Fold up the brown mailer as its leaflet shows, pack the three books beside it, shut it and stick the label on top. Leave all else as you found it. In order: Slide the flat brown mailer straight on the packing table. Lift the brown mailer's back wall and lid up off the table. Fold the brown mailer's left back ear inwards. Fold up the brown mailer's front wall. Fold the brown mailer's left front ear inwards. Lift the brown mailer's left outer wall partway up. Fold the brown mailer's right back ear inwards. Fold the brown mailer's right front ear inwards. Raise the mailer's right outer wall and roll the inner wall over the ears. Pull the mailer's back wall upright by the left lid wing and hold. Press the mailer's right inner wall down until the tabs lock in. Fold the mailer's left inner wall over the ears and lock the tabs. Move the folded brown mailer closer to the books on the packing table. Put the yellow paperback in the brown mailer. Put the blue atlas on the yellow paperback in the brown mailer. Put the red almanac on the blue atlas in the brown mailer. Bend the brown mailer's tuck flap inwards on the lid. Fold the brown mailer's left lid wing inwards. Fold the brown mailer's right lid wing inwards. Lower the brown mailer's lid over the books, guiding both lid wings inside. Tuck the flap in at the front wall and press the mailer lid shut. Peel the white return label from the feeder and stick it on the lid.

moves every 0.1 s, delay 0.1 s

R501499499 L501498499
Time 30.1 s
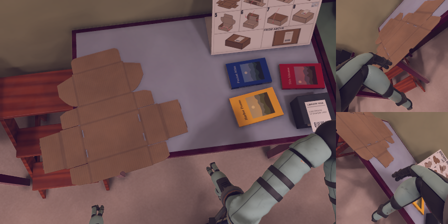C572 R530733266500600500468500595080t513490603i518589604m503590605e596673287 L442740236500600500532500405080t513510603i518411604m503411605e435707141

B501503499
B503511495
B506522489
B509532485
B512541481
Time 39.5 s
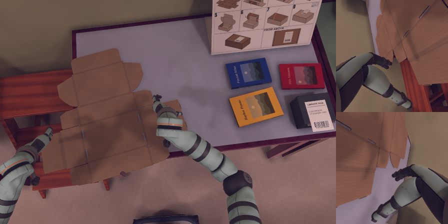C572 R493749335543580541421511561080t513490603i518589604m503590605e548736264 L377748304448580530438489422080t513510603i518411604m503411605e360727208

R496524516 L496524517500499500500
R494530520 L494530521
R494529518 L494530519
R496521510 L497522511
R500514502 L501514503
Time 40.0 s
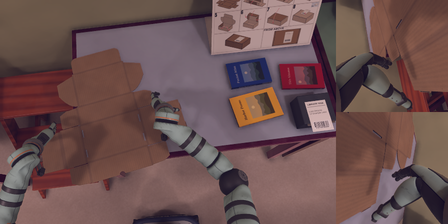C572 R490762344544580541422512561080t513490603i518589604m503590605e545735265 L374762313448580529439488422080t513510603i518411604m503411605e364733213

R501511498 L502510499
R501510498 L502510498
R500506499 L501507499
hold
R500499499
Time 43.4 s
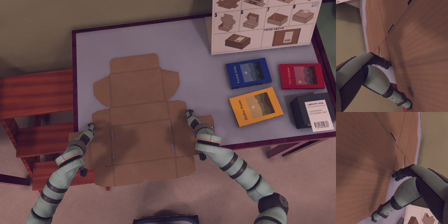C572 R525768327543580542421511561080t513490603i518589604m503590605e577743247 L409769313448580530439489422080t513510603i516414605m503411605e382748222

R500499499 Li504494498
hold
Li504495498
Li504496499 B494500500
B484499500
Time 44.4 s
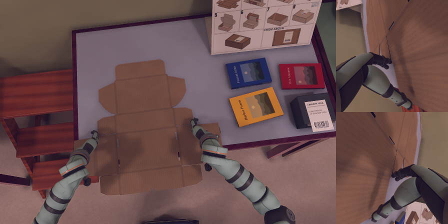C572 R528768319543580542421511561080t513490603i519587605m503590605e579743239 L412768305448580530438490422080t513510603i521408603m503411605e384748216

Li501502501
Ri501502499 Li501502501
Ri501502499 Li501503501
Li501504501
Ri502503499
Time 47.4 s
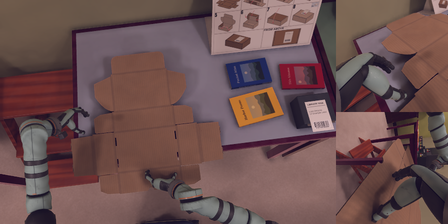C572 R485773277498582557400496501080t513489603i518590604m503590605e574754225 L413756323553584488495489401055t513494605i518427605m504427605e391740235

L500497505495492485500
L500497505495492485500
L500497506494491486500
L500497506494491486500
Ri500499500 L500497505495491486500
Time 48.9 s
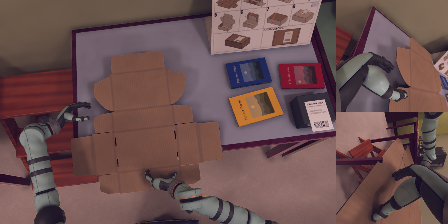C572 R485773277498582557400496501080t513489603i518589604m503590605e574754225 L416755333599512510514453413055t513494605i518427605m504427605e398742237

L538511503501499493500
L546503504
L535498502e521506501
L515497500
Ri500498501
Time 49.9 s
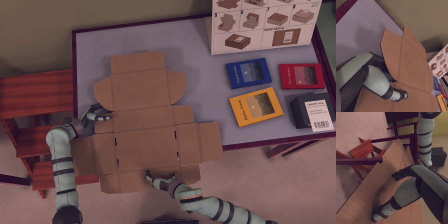C572 R485773277498582558400497501080t513489603i518589604m503590605e574754225 L435759335599504511511452413055t513494605i518427605m504427605e410747237

R498479514511500500500 L502504499
R497482527512500500500i500501500 L502502499
R496488537511500500500
R496493542509500500500i500502499
R496496542508500500500
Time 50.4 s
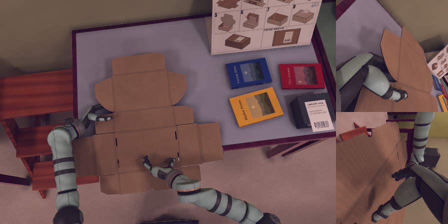C572 R484766292499570572400497501080t513489603i518588605m503590605e572752231 L435761335599504511511452413055t513494605i518427605m504427605e411748237

R496499538508500500500
R497502529507500500500
R498508515i500503499
R500513503
R501515499
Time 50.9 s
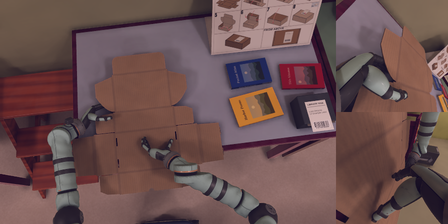C572 R482768307499562579400497500080t513489603i517587605m503590605e569749239 L435761335599504511511452413055t513494605i517426605m504427605e411748237

R501515499i502503499
R500510499
Rt504500500i506503499 Li502502500
Rt506500501 Li502503500
Rt507501501i508504499
Rt508501501i509504499 L500493498501500501500t500505500i502498500m500495500
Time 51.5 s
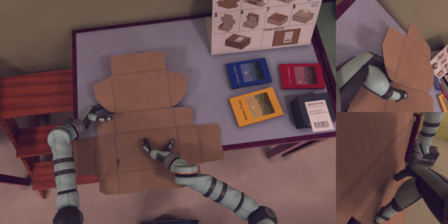C572 R482771307498561579400496501080t508489602i513587604m503590605e568750237 L435761335599504511511452413056t513495605i517426605m504427605e411747237

Rt509501501i510504499 L499479491503500502500t500510500i502491500m500490500
Rt510501501i510504499 L499469482506501503500t500515499i502487500m500485500
R500506500499500498500t511501501i511504499 L502469474507501504500i502489499m500488500
L505473469509501505500i501492498
Rt511501501i512504499 L506478466511502506500i501496498
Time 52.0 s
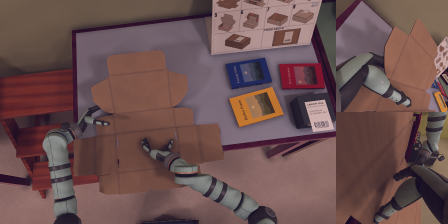C572 R482771307498561579400496501080t509489603i514588604m503590605e568750237 L436751328599508511513459410080t513508604i519411604m503413606e408752230

Rt512501501i510504499 L507484464512502507500
Ri511504499 L507490463513503508500i500500499e504516471
Rt513501501 L507495463513504508500i499501500e506514472
Ri512504499 L506501467513506508500i499501500e503510474
Rt514501501 L505506470512508508500i499501500e501507478
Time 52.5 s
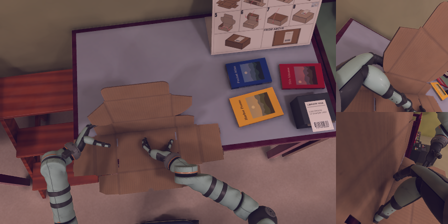C572 R482771307498561579400496501080t510489603i514589604m503590605e568750237 L439744308597520511515482403080t513510603i519408603m504409605e409761213

Ri513504499 L504509474511510507500i500501500e500505481
Rt514501501 L502511476511511507500m500502500
Rt514501500i514503498 L501513479511511507500
Rt514501500 L501516481510511506500m500503500
Rt515501500i514503498 L500518485509512504500
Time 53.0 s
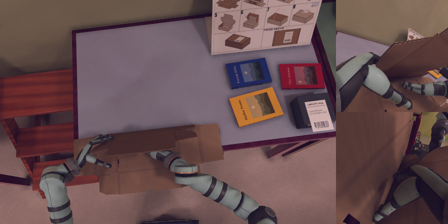C572 R482770307498561579400497501080t511489603i516589604m503590605e568750237 L440749294595532502501504400080t513510603i518413605m504409605e409764202

Ri515503498 L499518488508512502500i500497499m499504501
Rt515502500 L498514493505509501500i500497499
Rt515502500 L499505499501503500500
Rt516502500 L500491509496495501500m497506502
Rt517503500i515503498 L500479518492488501500m497507502e502499510
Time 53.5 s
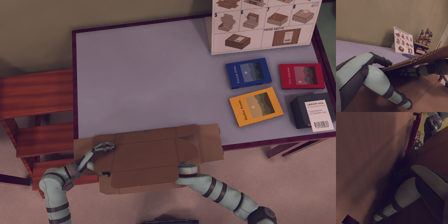C572 R482770307499560580400496501080t512489603i517589604m503590605e568750237 L440757288592537491483519403080t513510603i518411604m506407604e407764200

L499476526491486500500m497505501e503498517
L498479531492487500500e501495522
Rt517503500 L496484534493488499500m499502500e501493526
L494491536493490498500m500501500e502492527
L493498536493493498500m501498500e502491528
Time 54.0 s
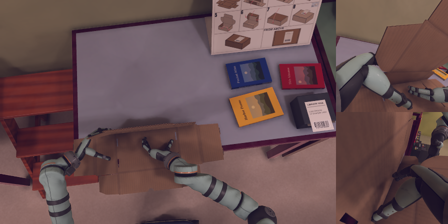C572 R482770308499561580400497501080t513489603i518589604m503590605e568750238 L439747302593537506505505400080t513510603i518411604m502414606e408762210

Rt516503501i514502498 L492504534494495498500m501497500
L491509529496496497500
Rt514504501 L490512525497497497500m501498499
Rt513504501 L490514522498498497500
L491514517498499497500
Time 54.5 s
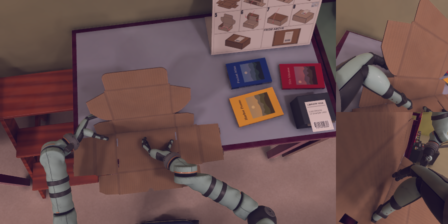C572 R482770308499561580400497501080t513489603i518589604m503590605e568750237 L434751319594533510512494401080t513510603i518411604m503411606e408757223

L495508509
L499502503
Rt513505501
hold
hold
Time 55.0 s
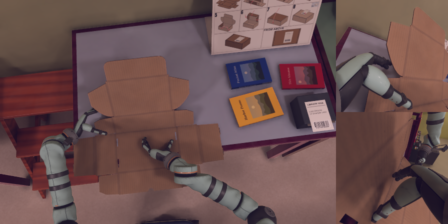C572 R482770308499561580400496501080t513489603i518589604m503590605e568750237 L432754324595531510513492401080t513510603i518411604m503410605e408755226

hold
L499500501
L499501501
L499500501
Ri515502498
Rt512506502
Ri515503497
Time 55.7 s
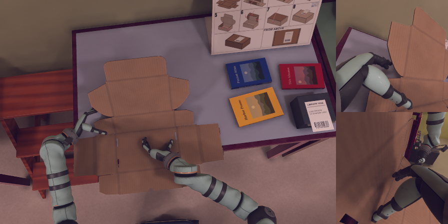C572 R482770308499561580400496502080t513489603i518589604m503590605e568751237 L432755324595531510513492401080t513510603i518411604m503410605e408754226

Ri515503497 L490504498500500503500
Ri515503497 L471511493501500507500
Ri515503497 L464515486500501510500
Ri515503497 L471516480499501513500e486503485
Ri515503497 L491512481499500513500
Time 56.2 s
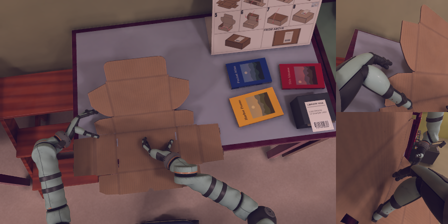C572 R482770308499561580400496502080t513490603i518590604m503590605e568751237 L424758322592537510513494401080t513510603i518411604m503410605e402754224

Ri515504497 L516507487499500508500
Ri515504497 L525501485500500504500
Ri515504497 L517495474
Ri515504497 L510490467
Ri515504496 L512487466e502509474
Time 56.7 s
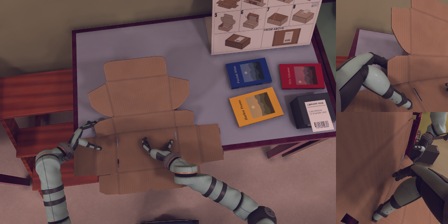C572 R482770308499561580400496502080t513490603i518590604m503590605e568751237 L426762310585552510515495401080t513510603i518411604m503410605e404759213

Ri515504496 L520486472e507507480
Ri515504496 L528488480e511506487
Ri515505496 L534493490i500501500
Ri515505496 L537500499e512503500
L534508507e502499504
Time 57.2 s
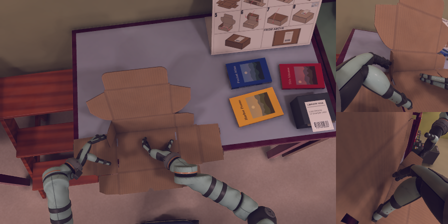C572 R482770307499561580400496502080t513490603i518590604m503590605e568750237 L439757297585552510515495401080t513510603i517410604m503410605e409764202

Ri515505496 L528514513e498498508
L519515513i501497499e502499509
L509510508e504500506
Rt512504501 L497499499e498499499
L484488487m500499501e488499491
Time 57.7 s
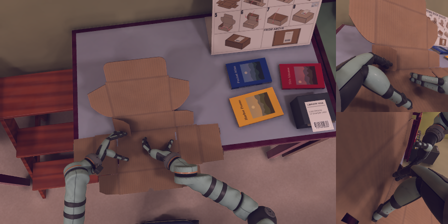C572 R482770307499561580400496502080t513490603i518591604m503590605e568751237 L452762301585552510514495401080t513510603i518414605m504411605e410764205

L473484482e480497487
L466486485e475495489
Ri515504496 L464489487e474493489
Ri515504496 L464490486e474493488
Ri515504496 L472492489e481494490
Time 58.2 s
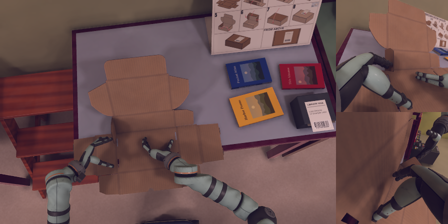C572 R482770307499561580400496502080t513490603i518591604m503590605e568750237 L439757295585552510514495401080t513510603i518412605m504410606e399762199

Ri515504496 L487496495
Ri515504496
L500500501
hold
R499504498497500499500i514504496 L501500488500500498500
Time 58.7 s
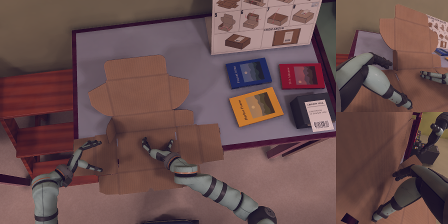C572 R482770307499561580400496502080t513490603i518591604m503590605e568750237 L430754291585552510514495401080t513510603i518412605m504410606e394760196

R499493499494501499500i514505496 L504501466501499495500
R497488499491503500500t512504501i513504496 L506500451502499494500e514506447
R497490499488506502500i509503497 L507499446503499493500e519503443
R498493501486507502500t501500500i500502499 L508499445503499493500m500501499e521498441
R498496502485508502500t491497499i491499501 L508500445503499493500e524493440
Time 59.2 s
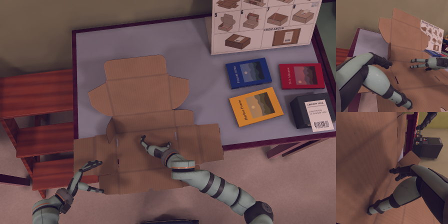C572 R481767308503572569401495509080t524493604i532592602m503590605e565749240 L433755270589543513516497401080t513510603i518412605m504410606e399762175

R498496502485508503500t489496499i489498502 L509501447502499492500e527487442
R498497502485508503500t491497499i491498501 L510503449502499492500e523480442
R498497503486508503500i494500500 L515509457503499490500e516475448
R498498502486508503500 L524520468503498487500e516477459
R497497502486508503500i498500500 L530529478503496486500e517484474
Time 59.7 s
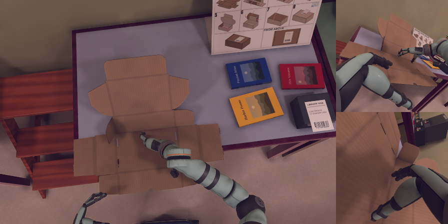C572 R480766309507589545404495526080t514490603i519590604m503590605e559747246 L440757244594527519519500402080t513510603i518412605m504411605e412753143

R498498503486508503500 L533535487503495486500e517493487
R499500503488506503500 L535538496502496488500e515502501
R499502502490505502500 L535539504502497491500e513510512
R499506501493504502500 L527529505502497495500e509511513
R500510500496503501500 L512513503500499498500e503506507
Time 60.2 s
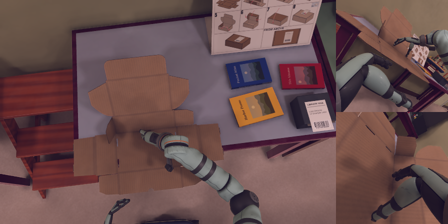C572 R479767309507597522408498539080t513490603i518589604m503590605e553744250 L458776242596504528528499404080t513510603i518412605m504411605e422751138

R500511499 Le499502503
R500512499
R501511499
hold
hold
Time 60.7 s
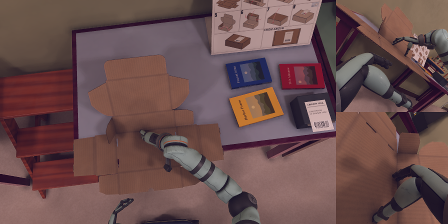C572 R478770309507598520409498541080t511488603i517589604m502589605e552745249 L460778242596503528528499404080t513510603i518412605m504411605e423752140

Rm503501501 L501499501
Rt503502501
Rt504502501i502500500
Rm503501501
Rt505503501
Rm504501501
hold
Rt505503501m504502500
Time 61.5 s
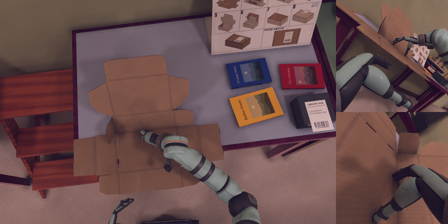C572 R478770309507598521409498541080t511488603i518589604m503589605e552745249 L460778242596503528528499404080t513510603i518412605m504411605e423752140

hold
Rt505504501
R501511499499499500500
Rt506504501
Rm504501501
Rt506505501
Rt507505501i500499500
R501511500t507506501i500498500 L500499501
hold
Rt507505501m503500501
Rt507504500
Ri500497501m503499501
Ri500495502
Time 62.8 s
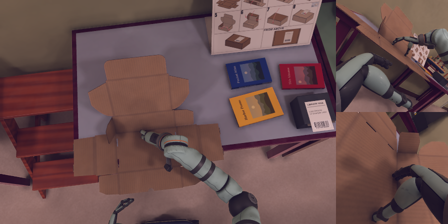C572 R479770309507598520409498541080t512489602i518589604m504591605e552745249 L460778242596504528528499404080t513510603i518412605m504411605e423752140

Ri500493502
Ri500492502m503499501 L500499501
Ri500491502 L504499508500499500500e497503505
Rt507505501i500490502m503499501 L509499518500497500500e494508512
Ri500489503 L512499523500496500500e493510516
Ri500488503 L513498524500497500500
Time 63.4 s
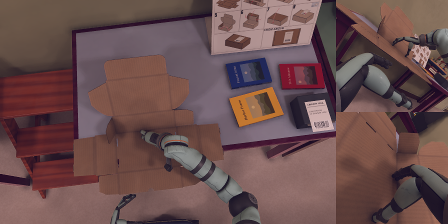C572 R479770309506598520409498540080t512488602i518587604m504590606e552745249 L463778247595503530530499405080t513510603i518412605m504411605e422754142

Ri500487503m502499500 L509487517500498501500
L504472507499499502500
Rm502499500 L500466504498500503500
Rt507506501 L499467509499500504500e468499511
Rm501499500 L499467514500500505500i502498499
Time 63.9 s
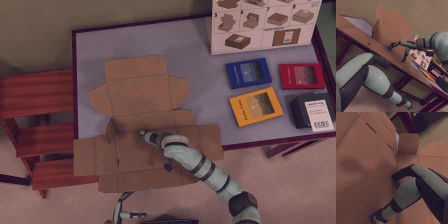C572 R478770309506598520408497540080t513488602i517586605m505589605e552745249 L466767253594507532532498405080t513510603i515413605m504411605e410756149

L499469522499500507500i503497499e533512510
Rt507506502 L498475529497500510500i503495498e526516525
Rm499500500 L497483535496499511500i504493498e510517538
Ri502488502 L496490538497499510500i504493498m501497500e496515545
L496499537497500510500i502497499m502495500e486511546
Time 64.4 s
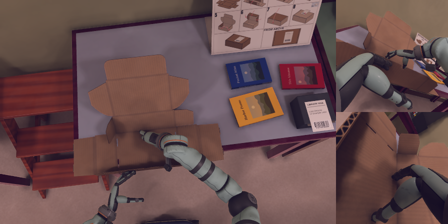C572 R478770309506598520408498540080t513489602i516585605m505589605e552745249 L464755267592524532533499406080t513510603i518412604m502415606e418762159

Rt507506501m499500500 L497505533497500510500i499500500m502494499e482506541
Ri503489502 L499506521498500507500i499501500m502493499e486502526
Rt506506501 L499504506499500504500e488500510
Rt506505501 L494499487499503504500m500492499e480496495
L488495473498506505500e470490484
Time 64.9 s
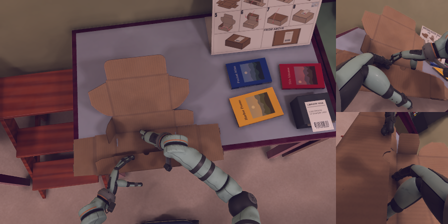C572 R478770309506598520408498540080t514489602i517586605m504589605e552745249 L463757278588536530533500406080t513510603i518411604m505413606e410765176

L482499469498507504500m498495499e463484478
Rt505504501 L477505470499507503500e458478476
L474509473498507503500m498497499e455473478
L472510477497507504500m498499499e456469482
L469512480496506505500m498500499e457466487
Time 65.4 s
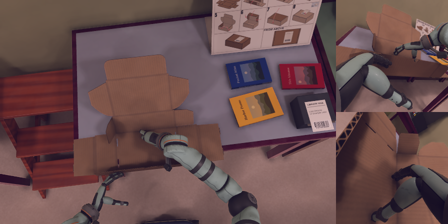C572 R478770309506598520409498540080t513489602i517585605m504589605e552745249 L451759261588545518520499402080t513510603i518411604m504407605e390755166

Ri503489503 L467512483495505506500m499501500e458464491
Rt505505500 L466511488497504504500m500503500e464463493
L469509492499502502500m501503501e471465495
Rt504505500i503489502 L481505496e484479498
Le496495500
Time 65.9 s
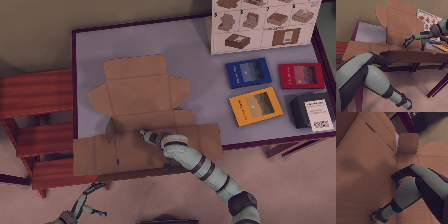C572 R478770309506598520409497540080t513489602i517585605m504589605e552745249 L433765254585551510514495401080t513510603i518411604m503409605e370736160

Rt504505501 L500500501
hold
hold
Rt504506502i504489502
hold
Rt504507502i504488502
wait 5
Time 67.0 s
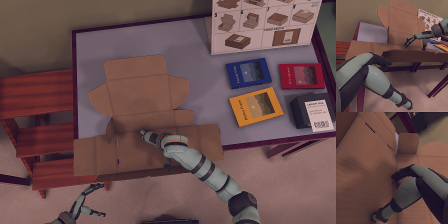C572 R478770309506598520409497541080t513489602i518585605m504589605e552745249 L433765254585551510514495401080t513510603i518411604m503410605e368735160

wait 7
L498492516
L496485532
Rt504506501 L500485538
L507488538
L518491533
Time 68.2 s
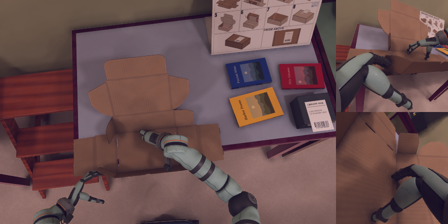C572 R478770309506598520409497541080t513489602i518585605m504589605e552745249 L432760267585551509514495401080t513510603i518413604m503410605e366737171

L527494525
L534498515
Rt503505501 L537503505i500498499
L534509494
L529512488
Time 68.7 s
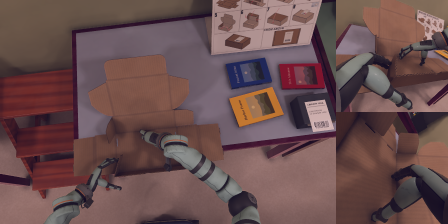C572 R478770309506598520409497541080t513489602i518585605m504589605e552745249 L449760275585551510514495401080t513510603i518410603m503410605e376749186

L518509490
L505504496i500501501m500501500e506503495
L486495507e489492505
L470488516e474481512
L460486512e467472507
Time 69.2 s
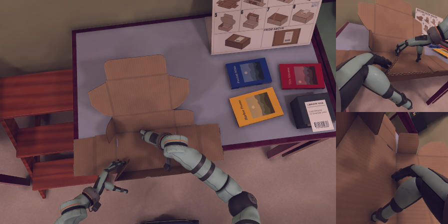C572 R478770309506598520409497541080t513489602i518585605m504589605e552745249 L450761274585551510514495401080t513510603i518410604m503410605e381753184

L456487503e466467494
L457491492500497498500e474470478
L459495484501493496500e484475465
Ri503489502 L462501478502490494500e494482455
L466506475503488492500e504489450
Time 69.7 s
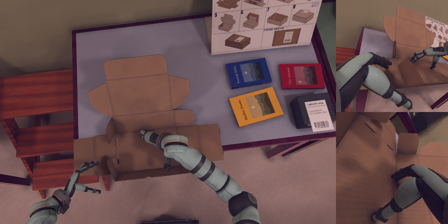C572 R478770309506598520409497541080t513489602i518585605m504589605e552745249 L427757271586548516521496402080t513510603i518411604m503410605e366737176

Rt503505500 L475510474504488491500
L484514474505488490500
L492518475506489489500
L498518478506490490500
L501511487504494494500
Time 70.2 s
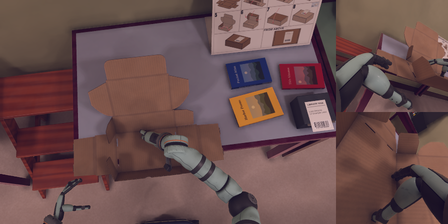C572 R478770309506598520409497541080t513489601i518586605m504589605e552745249 L416764258588529539541498409080t513510603i518411604m503410605e377738150

Rt504506502
hold
Rt504507502
L501499501500500500500
hold
